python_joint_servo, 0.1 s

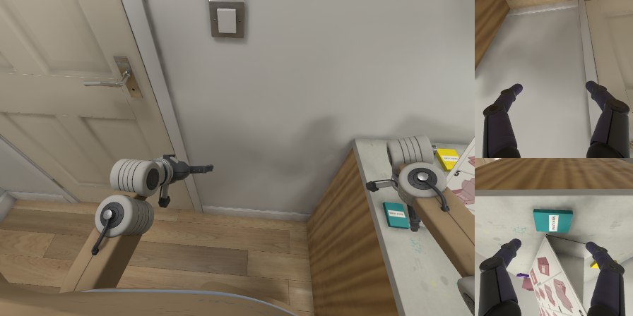R joints 37 13 -37 67 16 -100 0, 480 -344 69, 7 -47 -88, 99 15 0, 109, tips 0 -63 146, 0 62 147. L joints -10 -2 -6 122 11 -69 -91, 415 256 110, 67 -3 -74, -8 99 -11, 106, tips 0 61 146, 0 -61 147. Torso joints 591. Base. Head 16 53. Camera 87 20 652, 58 17 -80, 27 -96 0
right.servo_j([0.640, 0.220, -0.645, 1.162, 0.271, -1.748, 0.001])
right.gripper.move(0.109)
right.move_thumb(0.000, -0.063, 0.146)
right.move_index(0.000, 0.062, 0.147)
left.servo_j([-0.181, -0.029, -0.098, 2.132, 0.190, -1.204, -1.583])
left.gripper.move(0.106)
left.move_thumb(0.000, 0.061, 0.146)
left.move_index(0.000, -0.061, 0.147)
torso.move(0.591)
base.move(0.000, 0.000, 0.000)
head.move(0.278, 0.927)

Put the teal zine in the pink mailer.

right.servo_j([0.627, 0.208, -0.642, 1.117, 0.270, -1.697, 0.008])
right.gripper.move(0.098)
right.move_thumb(0.000, -0.057, 0.146)
right.move_index(0.000, 0.057, 0.147)
left.servo_j([-0.180, -0.029, -0.097, 2.131, 0.190, -1.204, -1.583])
left.move_index(0.000, -0.061, 0.146)
head.move(0.276, 0.926)
